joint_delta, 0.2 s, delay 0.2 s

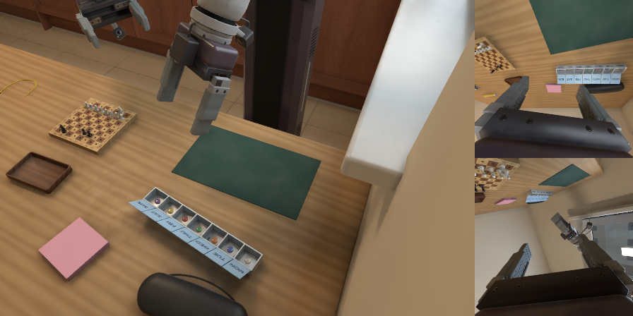R joints 15 55 38 98 -81 -88 -6, 409 -54 169, 39 92 -7, -91 40 9, 94. L joints 6 23 42 97 -47 -15 27, 500 195 147, 47 -14 -87, 27 96 0, 94. Torso joints 787. Camera 794 519 500, -54 -40 -74, -59 81 0

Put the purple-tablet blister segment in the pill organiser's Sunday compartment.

done
